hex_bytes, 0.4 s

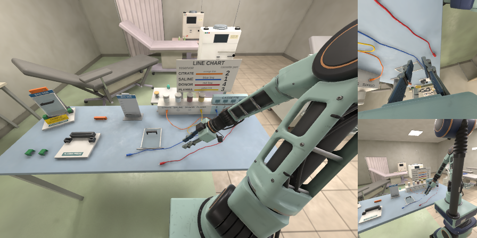R 41 568 372, -61 79 5, -8 0 -100, 30. Base. Camera 674, 0 71 70, 100 0 0

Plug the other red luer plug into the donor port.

5D4AAAB11621802583C7C800800800
